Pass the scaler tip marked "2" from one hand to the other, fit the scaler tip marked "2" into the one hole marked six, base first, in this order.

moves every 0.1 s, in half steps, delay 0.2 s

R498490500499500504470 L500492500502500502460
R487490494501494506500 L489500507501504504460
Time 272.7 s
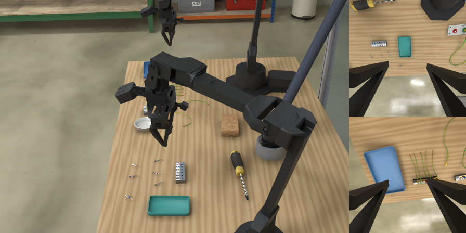C532 R487686685501600500489500401066 L488668486501600499490499401066

R470490484501486510500 L471512519503510504460
R452492468502474514500 L448530532503520504461
R438494450504464519500 L430548541501528504500
R434498435504458519500 L418562546501530504500
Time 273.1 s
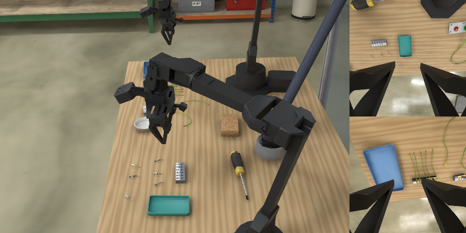C532 R485686684499600500493500400043 L486669487500600500487500401039

R433502427504456519500 L413572549499532504500
R436504419504456519500 L413580547499532504500
R438504415503456521500 L418584544499534504500
R441502410501454520500 L422590542499534504500
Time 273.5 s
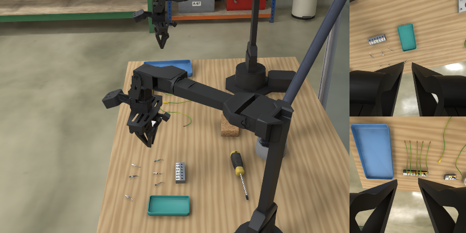C532 R476687675492600501515502401036 L475680494500600499470499405014

R441502408501454520500 L426596541499534504500
R444500404502454518500 L433600538499532504500
R448500403502456518500 L437602532500532502500
R452498399503456521500 L447602523500530502500
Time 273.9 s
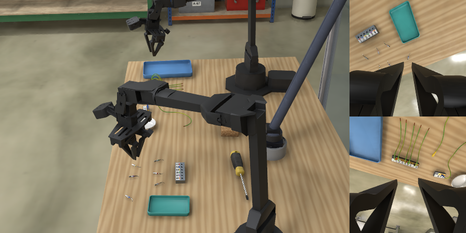C532 R468689662483599499538505407036 L464695500500600498452498412014

R457496394503456521500 L460606517500526500500
R463496394501456520500 L474600511500518500500
R468498401502458518500 L487592504498512500500
R472496416500464516500 L494574501
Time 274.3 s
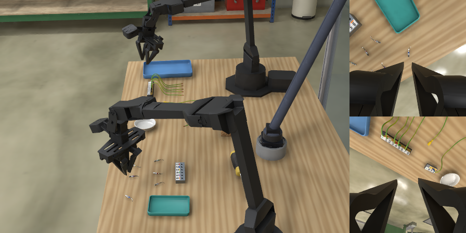C532 R462691647476597496558511419036 L457712504500600497438498421014

R476492432500472514500 L498554502500504500500
R482490451498482512500 L500532502
L500516502
R490486483
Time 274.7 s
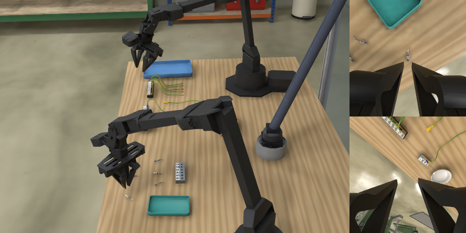C532 R459692635471595492571516431036 L456724504500600496435497424014

hold
hold
hold
L500500500
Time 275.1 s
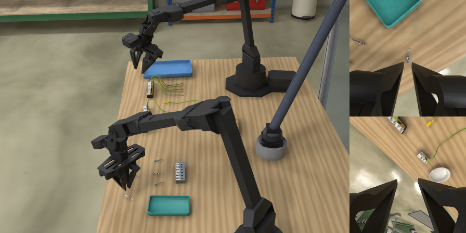C532 R458692633470595491572516433036 L456725504500600496435497424014

L496510501502494502500
L494522501501486504500
L490530503501482504500
L490532503501484504500
L490528503502488502500
L492522501
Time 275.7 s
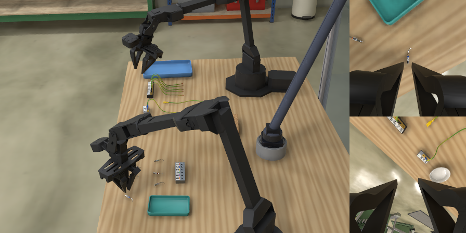C532 R458692633470595491572516433036 L456728505499600497439497421014

L494516499
hold
L496504499
hold
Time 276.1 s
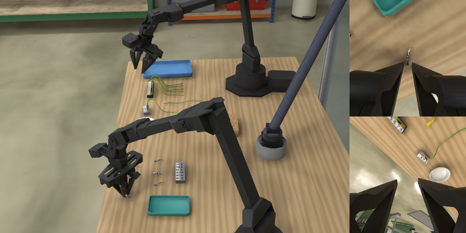C532 R458692633470595491572516433036 L455733505499600497443497418014

hold
R491488477499490508500 L496496499502500502486
R489490456500482512500 L496492501503500504500
R489490428500472516500 L494490499
R490492408500464518500
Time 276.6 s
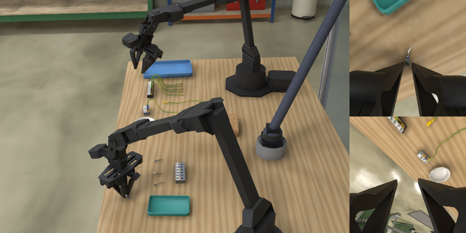C532 R458692633470595491573517433036 L455733505499600497443497418012

R491492394500460518500 L492484499
R494494388499458520500 L492474499503498506500
R501496383499458520500 L499456496503498504500
R507496382499458522500 L507438495504496502500
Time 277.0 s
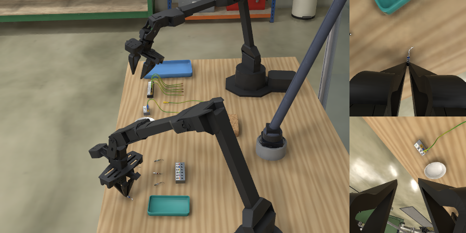C532 R457693621466593486581522447036 L455733506499600498443497418004

R512496378499458522500 L516418502508486497500
R516494377497458522500 L522408515513476492500
R520494376497458522500 L529428522512468483500
R526494378497458522500 L531448528513466477500
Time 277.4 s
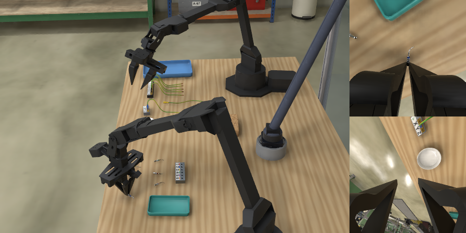C532 R458695604461590479589530466036 L456730505501600497445498417004

R530492379497458522500 L532460532511464473500
R536490380497458522500 L532462536511464473500
R540488380497458522500 L534466537510464471500
R544488379495458522500 L533472539510466469500
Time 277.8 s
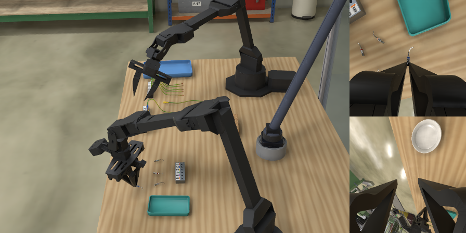C532 R462697587459586470591539487036 L463725508514599503461508408004

R550486379495458522500 L533472539510468469500
R556486378493458523500 L531470540508468467500
R564486379493460523500 L529470540508468467500
R570490380493460523500 L529470540509468465500
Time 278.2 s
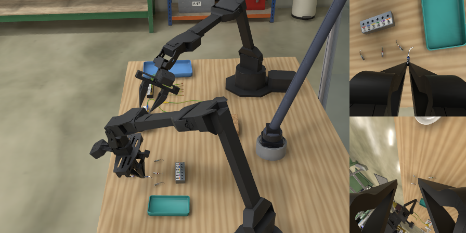C532 R469698569459582461588547507036 L469721513530595511481517403004

R573490384493460523500 L527470540509470465500
R577492389493460521500 L527470540507472465500
R572494394491462521500 L527470540507472463500
R563496401492468519500 L527472542507474463500
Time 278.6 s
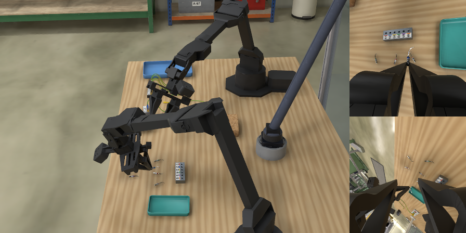C532 R479700552460577451579556524036 L475718518545587520501521402004

R543500419492478513500 L525472540507476463500
R522502440493486507500 L519474537506480467500
R505498460 L514478530506484472500
R495492473 L507480525505488480500
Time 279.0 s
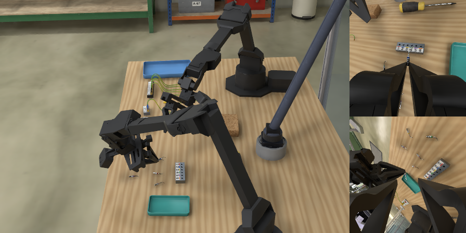C532 R489702538463573443568563537036 L480716524559576528520520404004

L502484516504492488500
hold
L495486507
hold
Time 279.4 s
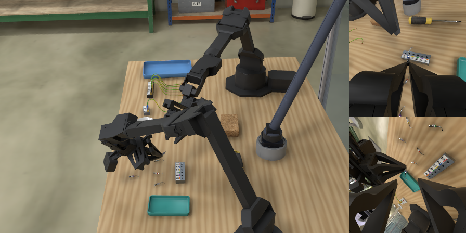C532 R490705534464573442567564539036 L483714528566567533529518406004

hold
hold
R485488488495502505480
R474500485497506508500
R468510480
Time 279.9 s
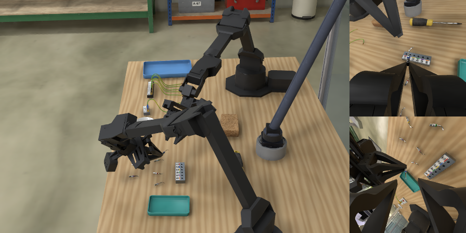C532 R490705534464573442567564539036 L483714528567566534530518406004

R469512478497506506500
R475508475
R477504475
R483498478496500501500
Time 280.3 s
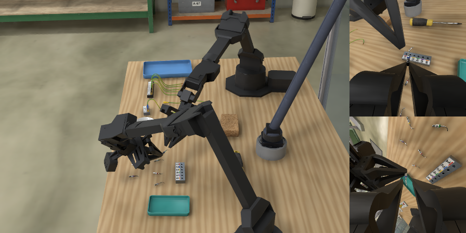C532 R487709532461573444566565538016 L483714528567566534530518406004

R486492482
R490486487
hold
hold
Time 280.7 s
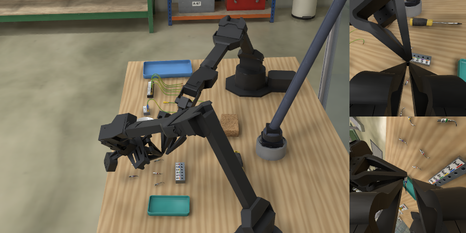C532 R485713529461573444566565538016 L483714528567566534530518406004

hold
R492454497491500505500
R492432497489500507500
R492426499487500506500
R492424499
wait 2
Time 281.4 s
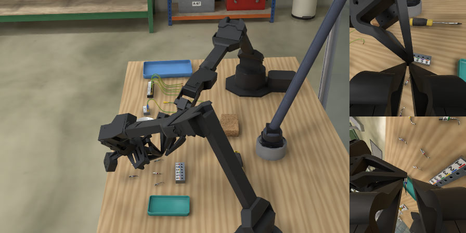C532 R484713529461573444566565538016 L483714528567566534530518406004

hold
R492412497
R493400495485500508500
R493396495
R493396493483502508500
hold
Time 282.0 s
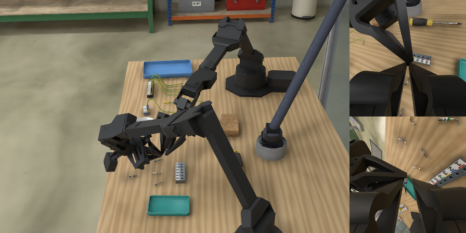C532 R484713529461573444567564538016 L482714528567566534530518406004

hold
R491398493485500508500
hold
hold
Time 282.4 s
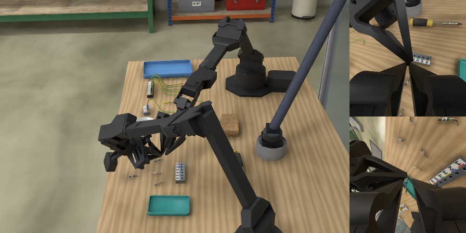C532 R484713529461573444567564537016 L483714528567566534531518406004

hold
R493412495485500508484
R495414495
hold
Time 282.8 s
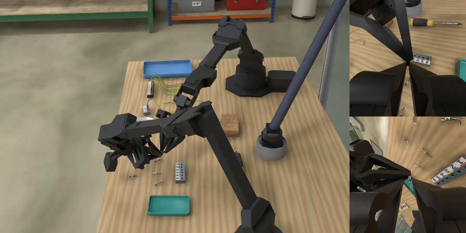C532 R484711529461572443567565537016 L483714528567566534531518406004

hold
hold
hold
R493420495487500506500 L499488506504500502522
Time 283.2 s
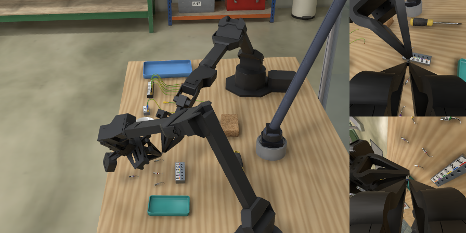C532 R484711529461572443567565537004 L482714528567566535531518407004

R493426495 L499484506
hold
L497484506
R495428495 L494482503
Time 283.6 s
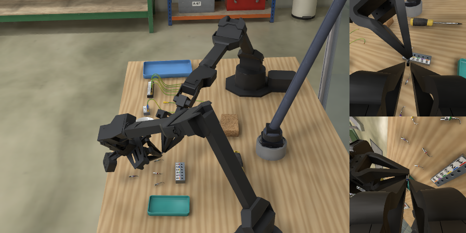C532 R484711529462572443567565537004 L482714528567566535531518407013

R495428495489500507500 L492482503
L490482503503500504500
R499462496494500503500 L498482504
hold
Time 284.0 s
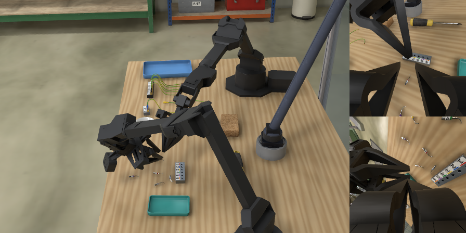C532 R484710529462572442567565536000 L482713528567566535531518407026

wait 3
R502424500487500506536 L500478502503500504488
R503390504483500508500 L498472502505500507500
R509376511 L502472502506506513500
R512368516 L508472501509514521500
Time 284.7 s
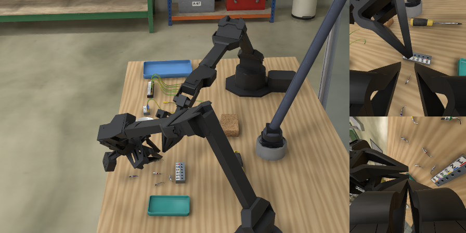C532 R484711529462572443567565537003 L482713528567566535531518407019

R515384522485500508500 L514472502510524530500
R519402527 L518470502512530536500
R521412529 L518470502513536538500
R521414529 L516470502513538538500
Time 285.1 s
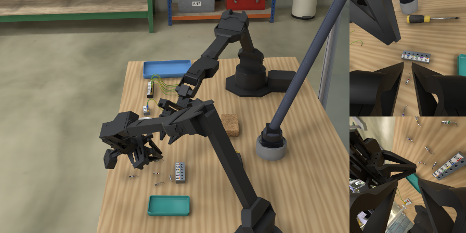C532 R486702531461570441566566535036 L483714527564570531522522405014

R522418529 L511468505513540538500
R522420531489500505500 L505466509513540538500
R524426531 L503466508514542536500
R526434532 L501466508514542534500
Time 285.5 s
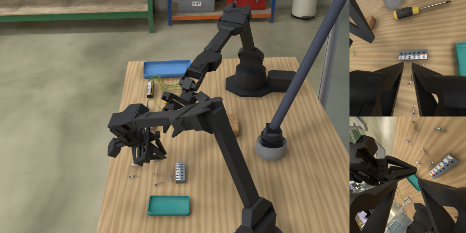C532 R489699536460570440566567534036 L485714527557579522498528404014

R528440532489498505500 L499466508512544534500
R528444530 L497466510512544534500
R528446530 L499470508512544532500
R526446530 L503472506512544532500
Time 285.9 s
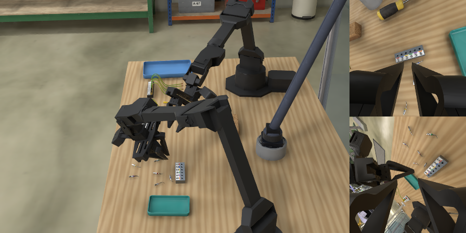C532 R492699541461570440566566534036 L487715527550586512472529408014

R526448532 L503472506512544532500
R524448531 L503472504510544530500
R524450531490500503500 L503474504510544530500
R524452531 L503474504510544530500
